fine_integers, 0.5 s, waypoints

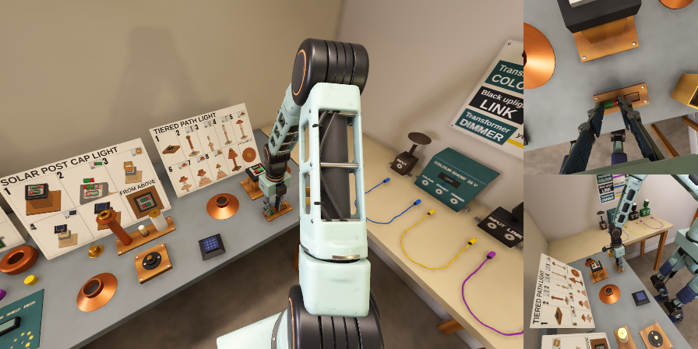R 479 -102 40, 0 0 -100, 22 -98 0, 34. Base. Camera -2 108 744, 67 -23 -70, -32 -95 0
47917,-10195,3985,-31186,-3468,-80,3353,0,0,0

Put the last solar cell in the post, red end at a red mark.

47848,-10173,3660,-31177,-3600,-98,2457,-16,2,0
